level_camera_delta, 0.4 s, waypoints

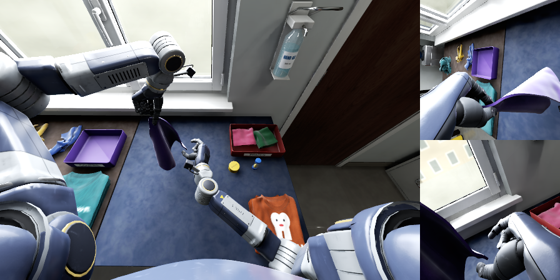R -94 562 364, -68 44 58, 58 -16 80, 31, tips 15 15 124, 15 79 125, 6 44 74, -10 40 66, -22 40 59. L -194 387 356, -8 89 -46, 76 -24 -60, 0, tips 14 -44 124, 16 -54 126, 6 -45 63, -10 -43 56, -22 -42 51. Base. Head 0 54. Camera 754, 0 81 58, 100 0 0

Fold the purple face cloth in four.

R481508517504503502500t500500500i500500500m500500499r500500499l500500500 L500500500500500500501t507460475i510546470m500500500r500500500l500500500 B500500500
